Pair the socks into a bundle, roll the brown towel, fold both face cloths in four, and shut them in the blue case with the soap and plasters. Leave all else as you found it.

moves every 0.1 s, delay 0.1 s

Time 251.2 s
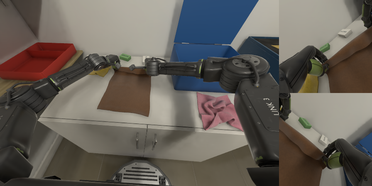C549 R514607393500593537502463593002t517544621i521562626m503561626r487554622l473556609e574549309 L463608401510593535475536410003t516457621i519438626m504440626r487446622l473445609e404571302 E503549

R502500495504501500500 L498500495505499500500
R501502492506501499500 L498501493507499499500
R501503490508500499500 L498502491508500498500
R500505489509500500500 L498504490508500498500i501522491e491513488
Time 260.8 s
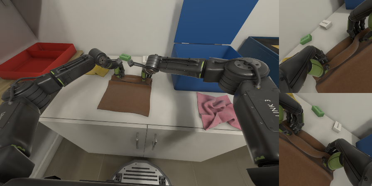C549 R506614378485599500506501600006t517542620i521561623m504563624r487563621l473565609e575550309 L469615385513599494465499406005t517459620i521440624m504437624r488437622l473435609e408569305 E503549

Rt500500501i500498500m500498500r500498500 Lt499503501m500501500
Rl500498500 Lt499503501
R500499500t501509497i499494498m500496499r500498500l500498500 Lt500496499i500503500m500502500
Rt501510496i499493498m500496499r500498500 L501499500t501488496i499507498m500504499
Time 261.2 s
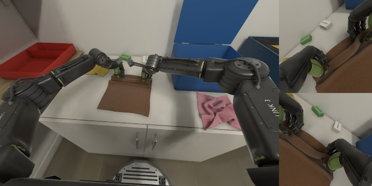C549 R506614378485599500506501600007t516539622i521560624m504562624r487560621l473562609e575550309 L469615385513599494465499406007t516462622i521441624m504438624r488441622l472439609e408569305 E503549

Rt502518492i499489496m500494498 Lt502479491i499511496m500507498r500501500l500501500
Rt502520491i500487496m500493498l500499500 Lt503480491i499512496m500507498r500502500l500502500
Rt502521490r500499500 Lt503480490i499514495r500502500l500502500
Rt503523489i500485495m501492498r500498500l500498500 Lt503478489i499516494m501506498r500503500l500503500
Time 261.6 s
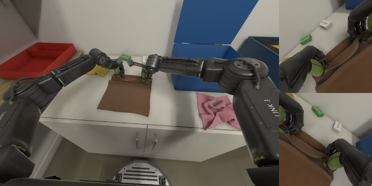C549 R506614378485599500506501600003t516541621i521559624m504560624r487558621l473560609e574551309 L469615385513599494465499406000t516457621i521441624m504443623r488443622l472441609e408569305 E503549

R501499500t503524488i499484494m501491497l500498500 Lt503478489m501506498
Rt502525488r500498500l500498500 L500499500t504477489i500517494m500507498r500502500l500502500
Rt502526487i498483493m500491496r500498500l500498500 Lt504477488i500518493r500502500l500502500
R501500499m500490496l500498500 Lt504476488m500508497r500502500
